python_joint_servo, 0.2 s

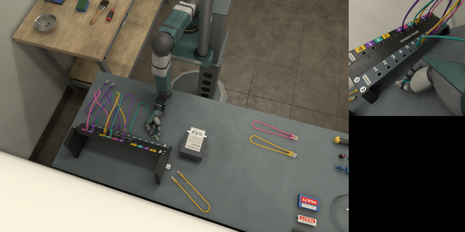R joints -85 66 111 -70 78, 72 605 851, -53 77 -36, 83 56 -2, 1, tips 15 35 124, 16 57 126, 6 44 68. Torso joints 680. Base. Camera -204 932 2090, 16 -35 -93, -95 -30 -5
arm.servo_j([-1.491, 1.155, 1.943, -1.230, 1.358])
arm.gripper.move(0.001)
arm.move_thumb(0.015, 0.035, 0.124)
arm.move_index(0.016, 0.057, 0.126)
arm.move_middle(0.006, 0.044, 0.068)
torso.move(0.680)
base.move(0.000, 0.000, 0.000)

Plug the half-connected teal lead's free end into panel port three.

arm.servo_j([-1.478, 1.122, 1.995, -1.249, 1.356])
arm.gripper.move(0.000)
arm.move_thumb(0.016, 0.049, 0.120)
arm.move_index(0.018, 0.043, 0.121)
arm.move_middle(0.006, 0.044, 0.065)
